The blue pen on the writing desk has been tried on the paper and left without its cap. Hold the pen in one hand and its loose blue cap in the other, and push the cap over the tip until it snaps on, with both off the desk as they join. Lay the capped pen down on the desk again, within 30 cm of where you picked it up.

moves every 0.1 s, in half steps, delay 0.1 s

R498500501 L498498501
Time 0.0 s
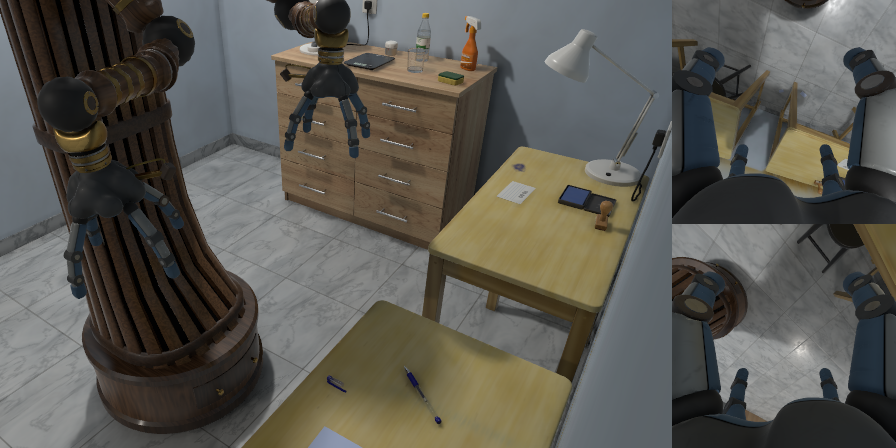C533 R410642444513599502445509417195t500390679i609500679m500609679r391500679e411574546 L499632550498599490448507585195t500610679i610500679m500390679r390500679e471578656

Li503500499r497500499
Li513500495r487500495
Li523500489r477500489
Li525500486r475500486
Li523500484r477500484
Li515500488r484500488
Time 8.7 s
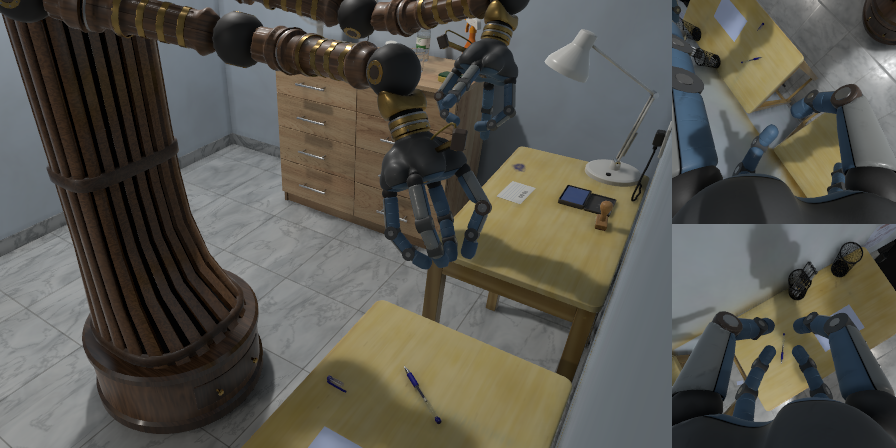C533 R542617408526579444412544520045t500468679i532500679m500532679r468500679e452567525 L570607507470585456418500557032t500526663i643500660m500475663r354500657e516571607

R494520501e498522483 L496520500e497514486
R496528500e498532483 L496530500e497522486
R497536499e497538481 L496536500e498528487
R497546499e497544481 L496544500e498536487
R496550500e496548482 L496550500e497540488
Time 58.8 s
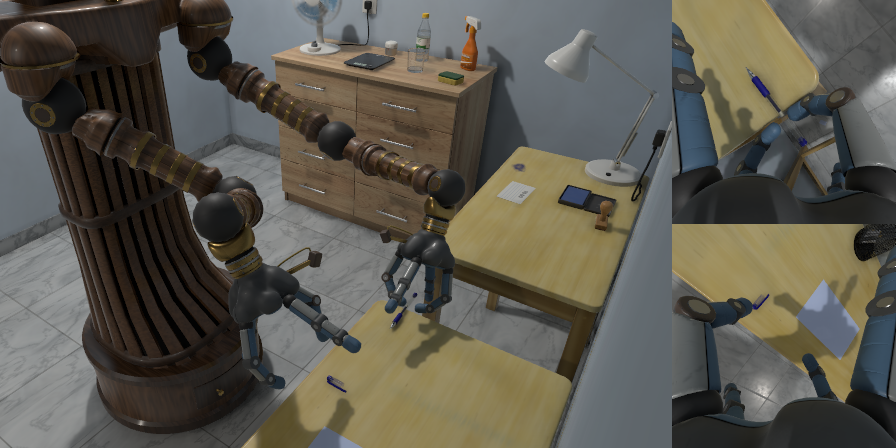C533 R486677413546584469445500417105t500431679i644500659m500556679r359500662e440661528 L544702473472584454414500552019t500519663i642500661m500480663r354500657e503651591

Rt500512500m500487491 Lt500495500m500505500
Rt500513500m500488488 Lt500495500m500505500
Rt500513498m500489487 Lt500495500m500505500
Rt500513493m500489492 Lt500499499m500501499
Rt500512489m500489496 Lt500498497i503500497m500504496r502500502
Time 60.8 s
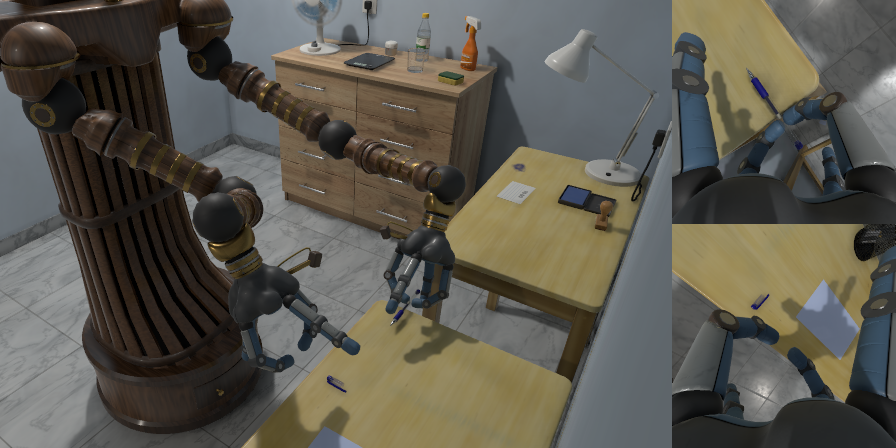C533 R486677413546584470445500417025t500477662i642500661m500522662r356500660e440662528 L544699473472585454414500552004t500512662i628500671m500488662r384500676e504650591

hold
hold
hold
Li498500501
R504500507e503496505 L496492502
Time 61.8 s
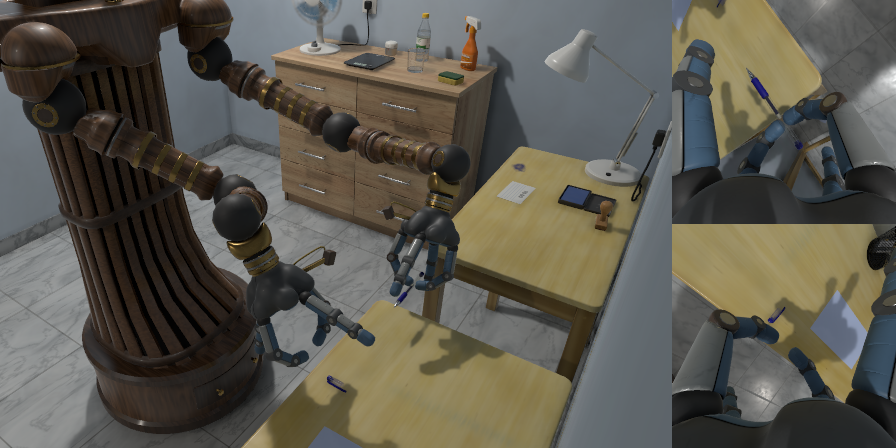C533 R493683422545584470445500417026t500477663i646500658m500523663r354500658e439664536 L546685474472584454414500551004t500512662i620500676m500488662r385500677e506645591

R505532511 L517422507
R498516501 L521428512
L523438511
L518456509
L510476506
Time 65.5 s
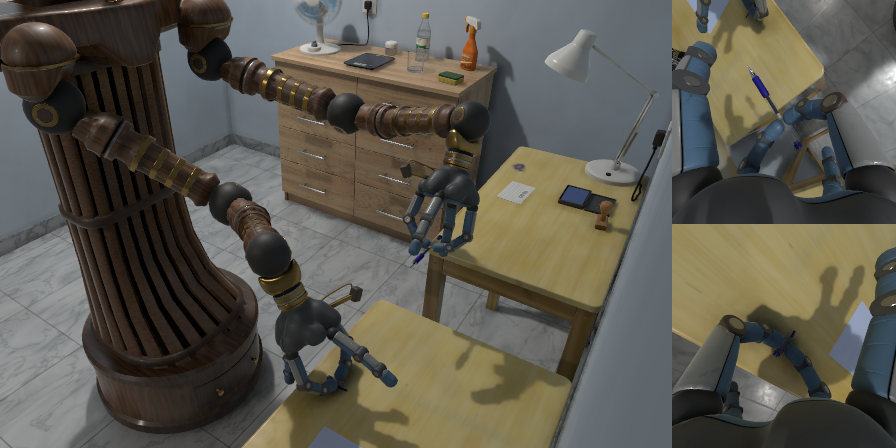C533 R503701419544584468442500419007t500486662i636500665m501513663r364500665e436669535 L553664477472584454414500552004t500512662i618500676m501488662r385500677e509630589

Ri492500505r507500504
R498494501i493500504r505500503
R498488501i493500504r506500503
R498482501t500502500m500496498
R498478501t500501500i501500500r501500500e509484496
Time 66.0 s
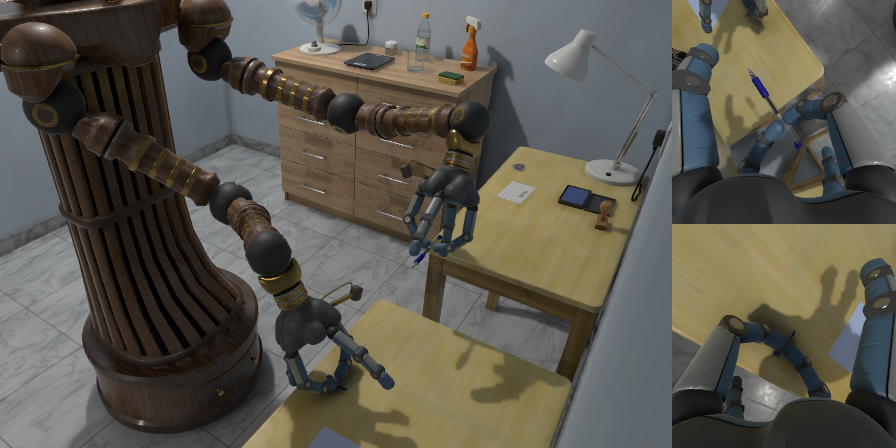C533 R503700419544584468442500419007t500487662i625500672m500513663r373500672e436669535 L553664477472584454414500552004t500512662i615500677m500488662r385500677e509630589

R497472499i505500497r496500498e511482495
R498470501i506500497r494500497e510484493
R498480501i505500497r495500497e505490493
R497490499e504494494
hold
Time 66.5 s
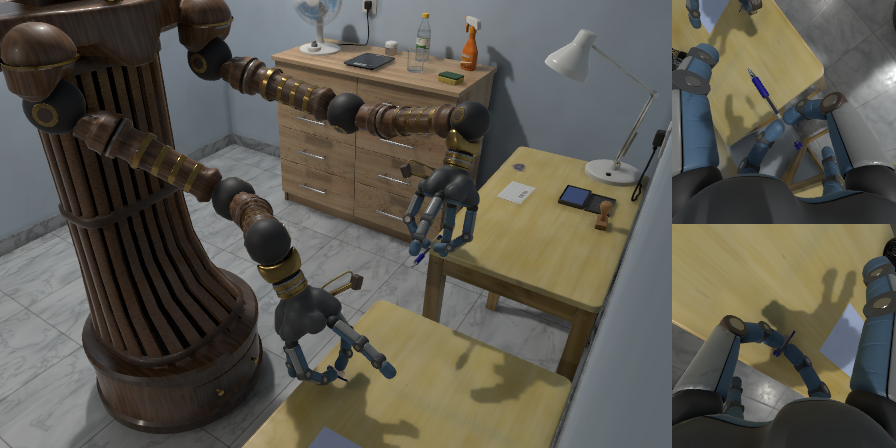C533 R503694419544584468442500419007t500487662i629500670m500513663r371500670e438666535 L553664477472584454414500552004t500512662i615500677m500488662r385500677e509630589

Ri502500499r498500499
hold
R498490501 L492492502503496505500
R498480501 L486486503505492515500
R498468501495492498500 L478478504506488526500e494472478
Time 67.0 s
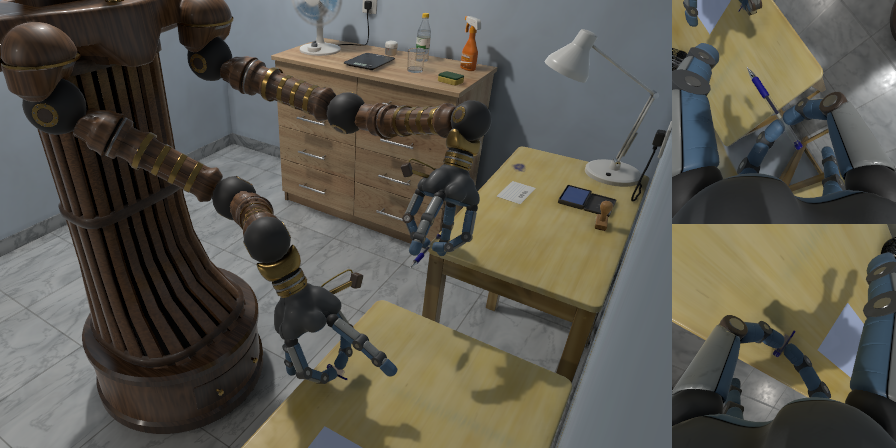C533 R503692419544584468442500419007t500487662i631500669m500513663r369500669e439665535 L552663477470584455413496550004t500512662i615500677m500488662r385500677e509630589

R499456503487484495500 L467472505507486532500e496472478
R500450504477476494500 L462470505509484536500
R500450504469468491500 L459472507509484536500
R500452504466464490500t500502499i499500500m501495496r501500501 L458476510509486536500
R501452506466462490500i497500501m501494496r503500501 L458480510509486536500
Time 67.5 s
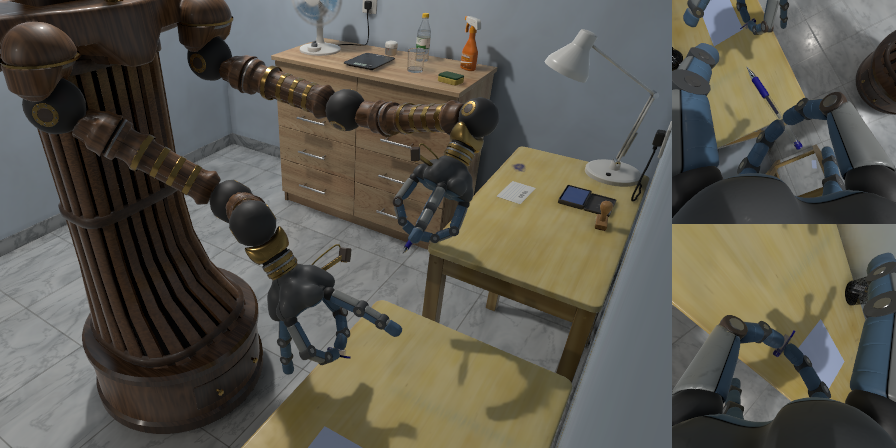C533 R504679419556574463460485410007t500487662i631500669m500513663r369500669e437669536 L543656478451575455413465535004t500512662i615500677m500488662r385500677e509627586

R504452509465462488500i496500502m501494495r504500502 L457484508509484536500
R506454508465462488500t500503498i495500503r504500503 L457488508509484536500
R507454510465462488500i495500503r505500503 L468492507507488532500
R510454511467462487500i495500503r506500503 L478496504503492525500
R512456512467462487500i496500503r503500501e485516474 L486498503503494514500
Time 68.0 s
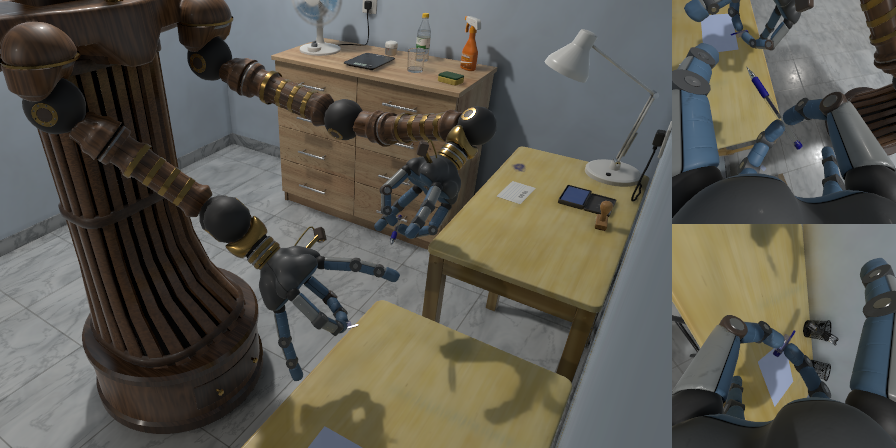C533 R507666422576555465491456410007t500487663i625500672m501513663r374500672e429678534 L533652480436560452426436520004t500512662i615500677m500488662r385500677e508634587

R513456514465460488500r503500501e487512473
R515458517465460488500
R516460519467462487500 L496498502500502500500
R520464522467462487500
R522466523465462488500
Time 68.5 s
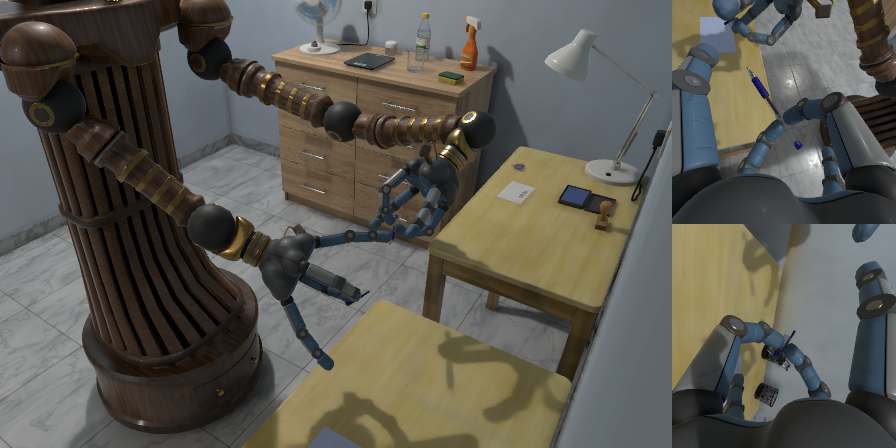C533 R512654427591538481515429431007t500487663i622500674m501513663r378500674e425682527 L532652480434558452428433518004t500512662i615500677m500488662r385500677e507636588

R524470526466462490500
R526474530468462489500
R527478533467462487500
R528484535465462488500e504490471
R527490538465462488500
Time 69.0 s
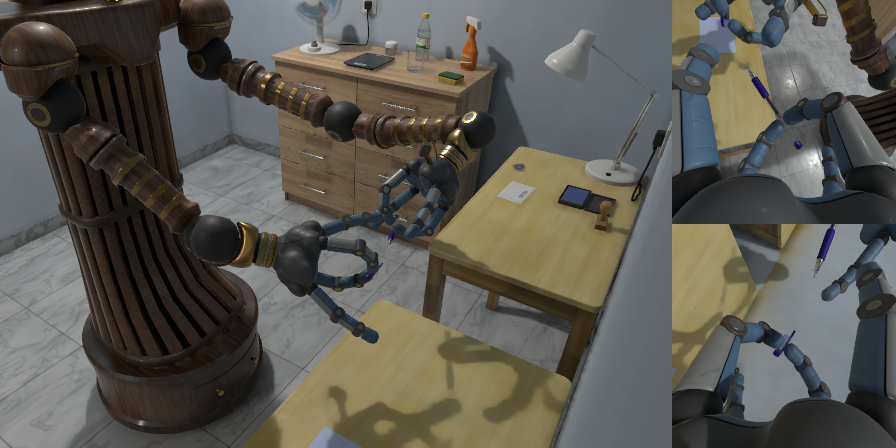C533 R520647436596526505526409467007t500487663i622500675m501513663r379500674e423683517 L532652480434558452428433518004t500512662i615500677m500488662r385500677e507635587

R524494540468462489500
R519500540469464491500
R517504539471466490500
R511502530481478494500
R506500522492492497500
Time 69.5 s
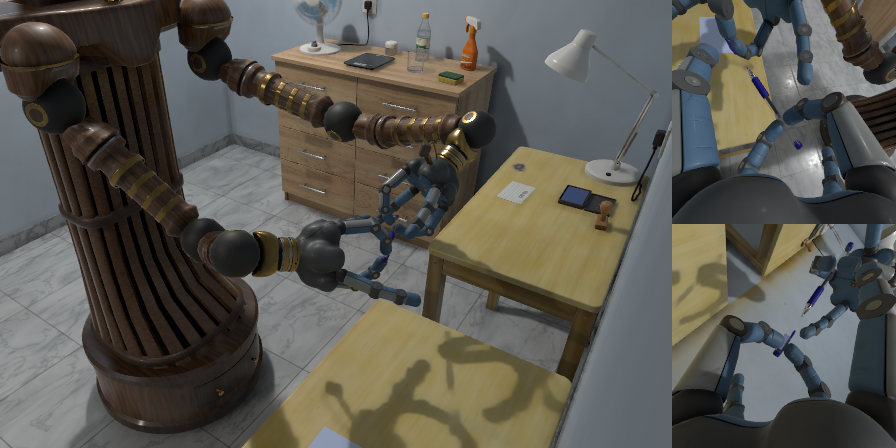C533 R527646448593522530522403504007t500487663i622500675m501513663r379500674e423680510 L532652480434558452428433518004t500512662i615500677m500488662r385500677e507636587

R501500511t500502499i500500499
Ri502500498m501495497r497500499
Ri505500497r494500497
R498498501i507500496r493500496
Ri507500496m500495496r494500497
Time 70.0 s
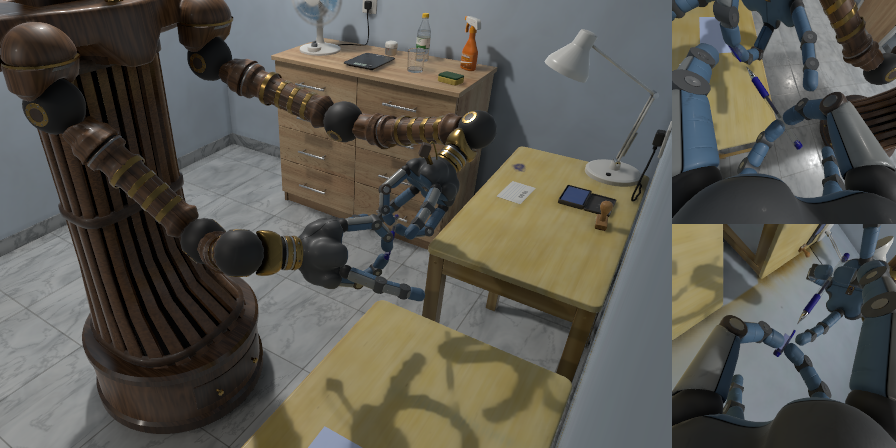C533 R527647449592522531521402506007t500487663i625500673m501513664r375500672e423681511 L532652480434558452428433518004t500512662i615500677m500488662r385500677e507636587

R499498507505500502500
R498500514512504505500
R499500516511504504500i502500499r499500499
R501500515
R500500509
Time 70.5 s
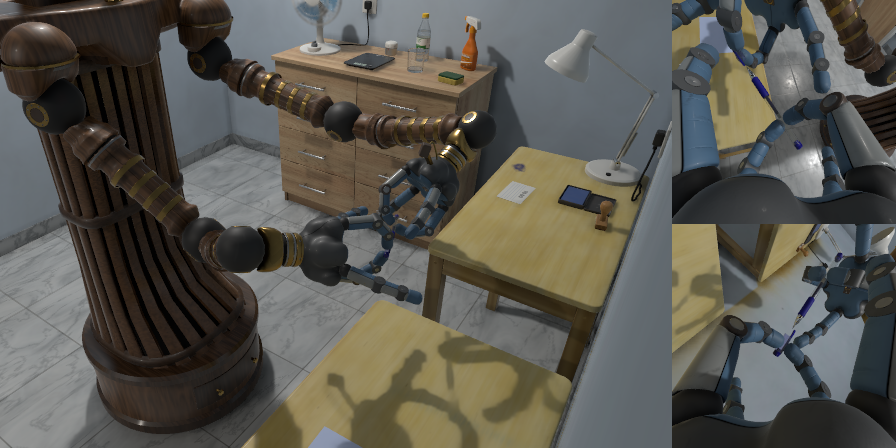C533 R527647452592522531524403499007t500486663i631500669m501513663r370500670e423681513 L532652480434558452428433518004t500512662i615500677m500488662r385500677e507636587

hold
hold
R499498507501502502500
R500500513503502501500
R501500515503502501500e503500514
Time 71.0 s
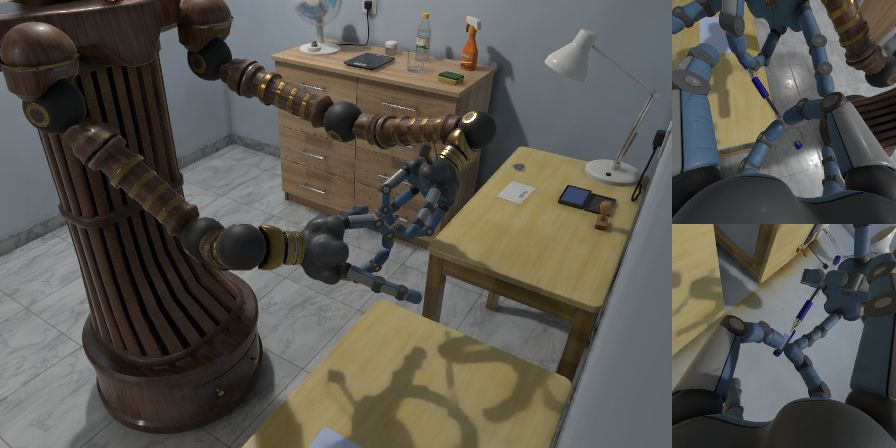C533 R528647454592523530525403498007t500486663i631500669m501513663r369500669e423682514 L532652480434558452428433518004t500512662i615500677m500488662r385500677e507635587

R503500514
R503498516
R502500517
R502500517
R502500517
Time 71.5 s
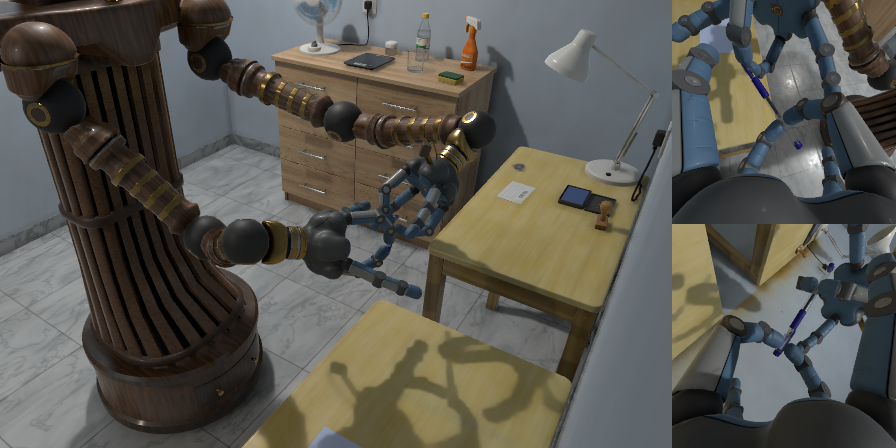C533 R529648458593523530525403497007t500486663i631500669m501513663r369500669e423683517 L532652480434558452428433518004t500512662i615500677m500488662r385500677e507635587

R501500515
R499500512
hold
hold
hold
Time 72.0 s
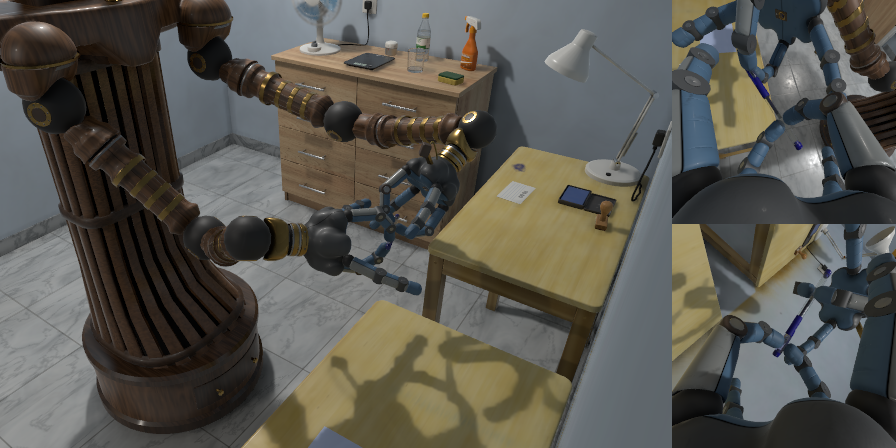C533 R529648460593523530525403497007t500487663i631500669m500513663r369500669e422684519 L532652480434558452428433518004t500512662i615500677m500488662r385500677e507635588

Rt500501499m501498498
Rt500500501m500499500
Rt500499500m500501500
Rt500498500m500502500
Rt500497500m500503500
Rt500495500i503500498m500505500r497500498
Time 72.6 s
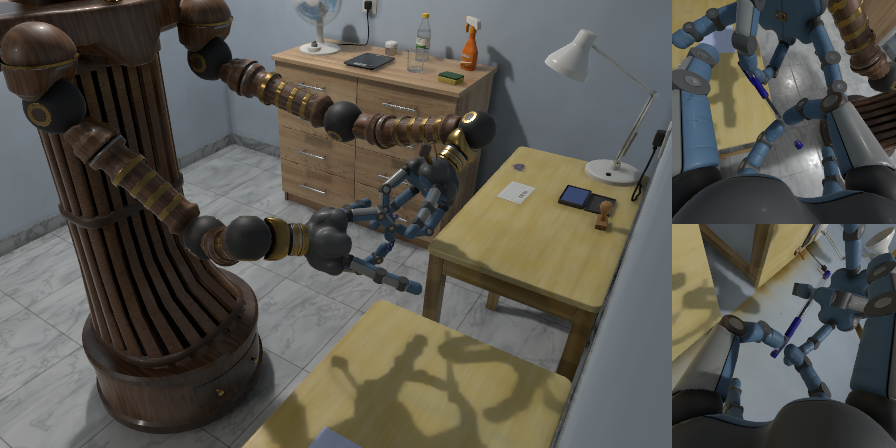C533 R529648461593523530525403497009t500485663i631500669m500514663r369500669e422684519 L532652480434558452428433518004t500512662i615500677m500488662r385500677e507635587

Rt500492500i509500494m500509500r491500494
Ri511500492r488500492
Ri510500492m500505500r489500492
Ri506500495r494500495
Rr497500497
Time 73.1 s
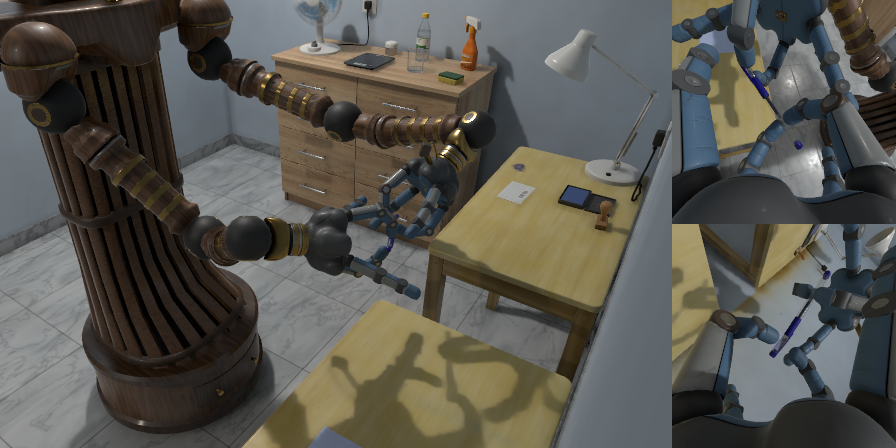C533 R529648461593523530525403497026t500477663i641500662m500523663r357500660e422684519 L532652480434558452428433518004t500512662i615500677m500488662r385500677e507635587

Ri505500496
R498500501493498490500
R499500498479494475500
R499500498475492468500r499500499
R499500498484494468500
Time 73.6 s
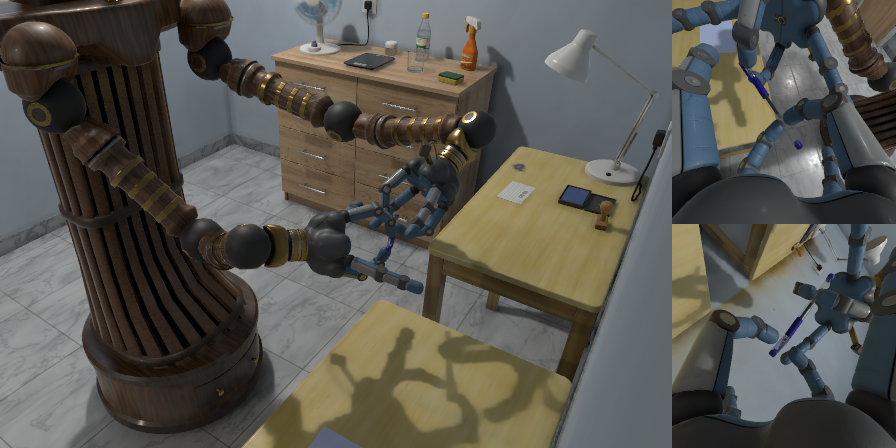C533 R530648460594515531513401508026t500477663i645500658m500523663r355500658e420686519 L532652480434558452428433518004t500512662i615500677m500488662r385500677e507635587

R498500496491496469500e489514510
R496502497494496470500
R498500501494496470500
R499500498494498470500
R499500498494496470500
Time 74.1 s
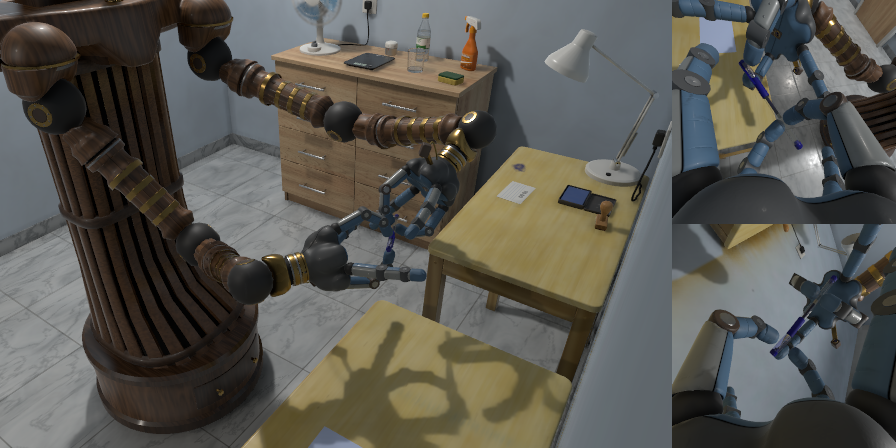C533 R530648460593490535483403517026t500477663i646500658m500523663r354500657e416690521 L532652480434558452428433518004t500512662i615500677m500488662r385500677e507636587

R498500496494496470500
R498500496494498470500
R499500498494498470500
R499498498495496476500
R500498500499498489500
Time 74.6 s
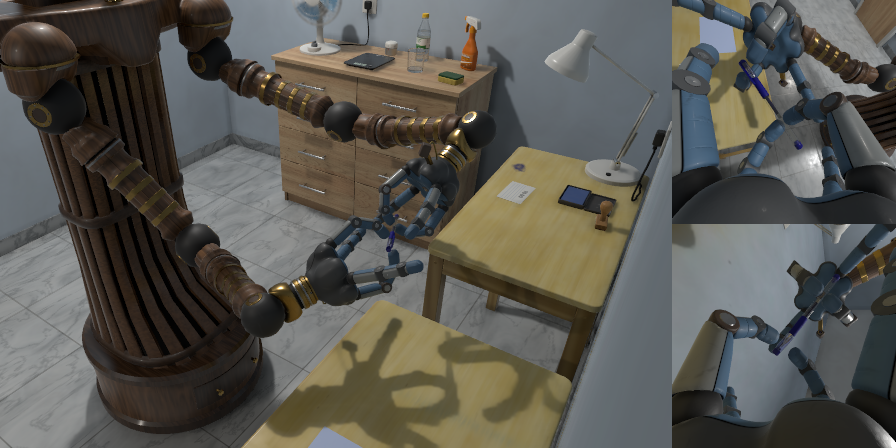C533 R530647459586466539456413522026t500477663i646500658m500523663r354500657e416691520 L532652480434558452428433518004t500512662i615500677m500488662r385500677e507636587

R498498501
L496498502
hold
R498500501t500505500m500495500
R496504502
R496504502t500505500m500494500
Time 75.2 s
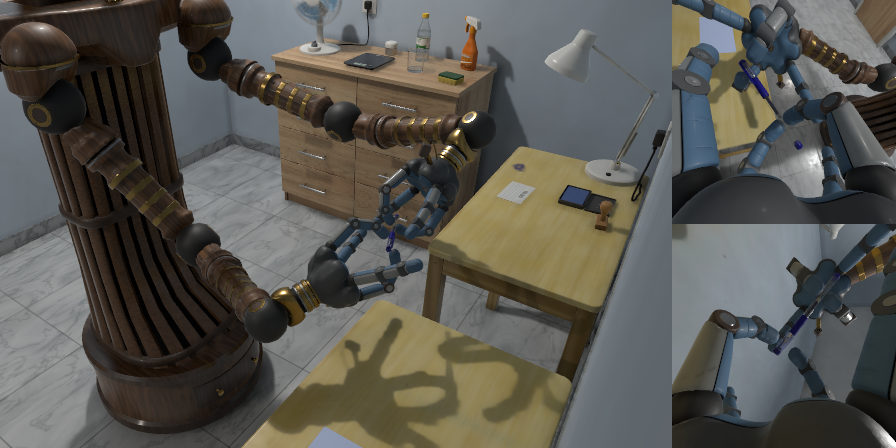C533 R530647459585464539454414522025t500478663i646500658m500523663r354500657e417690520 L532652480434558452428433518004t500512662i615500677m500488662r385500677e507636587

Rt500505500m500494499
Rt500505500m500494499
Rt500505500m500494500
Rt500505500m500495500
Rt500501500m500499500
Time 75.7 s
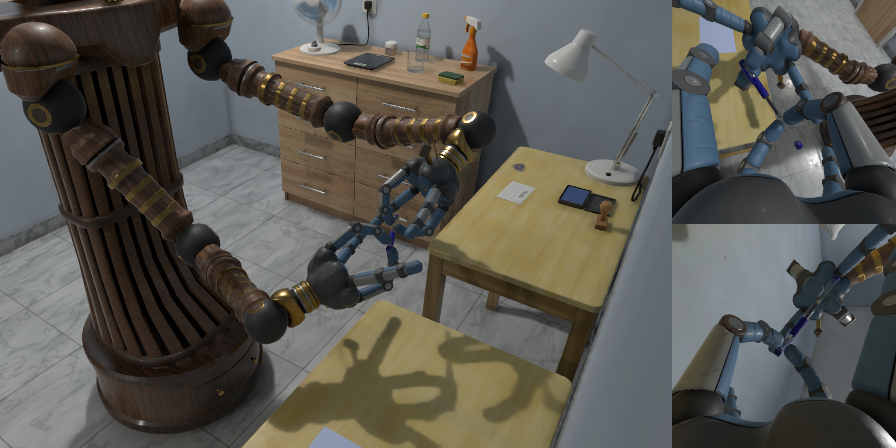C533 R530648459585464539454414522008t500486663i646500658m500514663r354500657e416690520 L532652480434558452428433518004t500512662i615500677m500488662r385500677e507636587

Rt500502498i499500501m500496496r502500502
Rt500504496i495500504m500493493r507500506
Rt500505495i493500506m500491492
Ri492500506m500492494r508500506
Rt500505497i492500506m500492495r508500506
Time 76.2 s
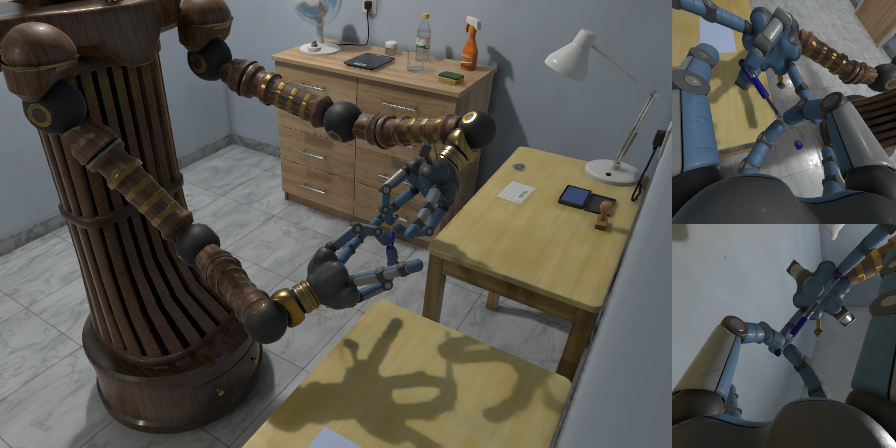C533 R530648459585464539454414522005t500488662i642500661m500512662r359500662e416690520 L532652480434558452428433518004t500512662i615500677m500488662r385500677e507636587

Ri492500506r508500506
Ri492500505r508500505
Ri492500505r508500505
Ri492500505r508500505
R499498503t500509493i492500505m500486489r508500505 Lt500491493i504500499m500513490r496500498
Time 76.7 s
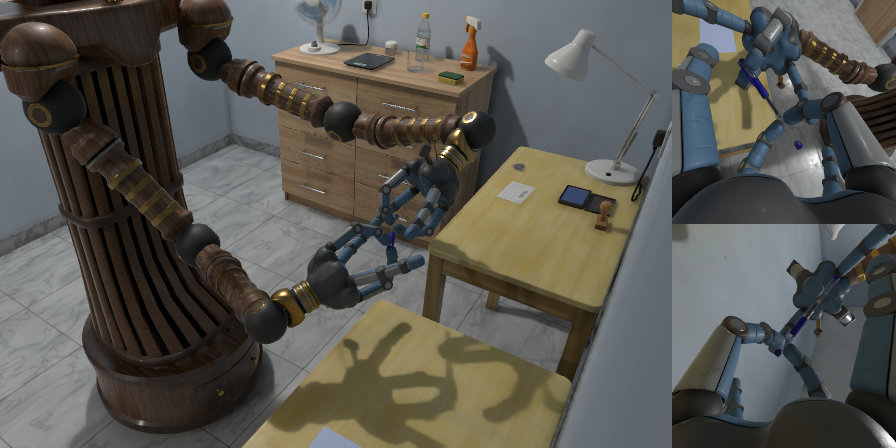C533 R530648459585464539454414522004t500488662i630500670m500512662r371500670e416690520 L532652480434558452428433518004t500512662i615500677m500488662r385500677e507636587

R499500507t500514488i493500504m500478481r508500504 Lt500486489i504500498m500521483
R501500511t500515487m500476479 Lt500485488i502500499m500523481r498500499
R502500513i496500502r505500502 Lt500485488i499500500
R501498515i496500502r504500502 Li498500501r502500501
R501498515i496500502 Li498500501
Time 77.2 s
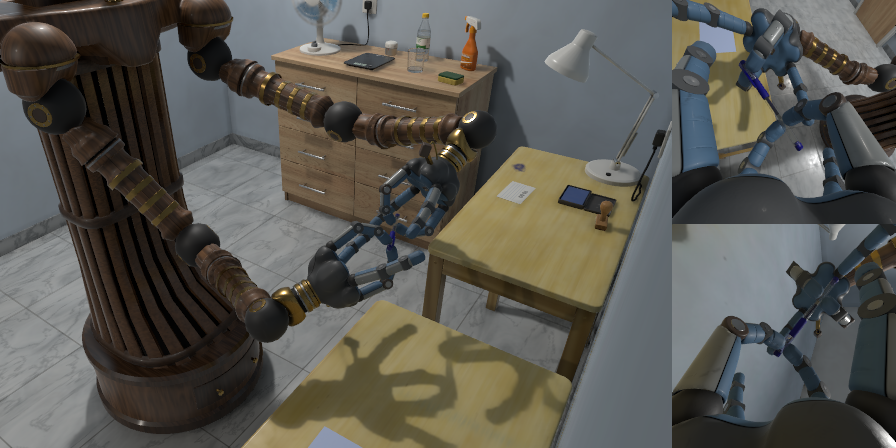C533 R530648460585464539454414522004t500488662i621500675m500512662r381500675e416691521 L532652481434558452428433518002t500511661i618500676m499489661r382500676e507636588

R502500517 Li498500501
R503500519
R503500521
Ri498500500m502476479r501500500
R503498514
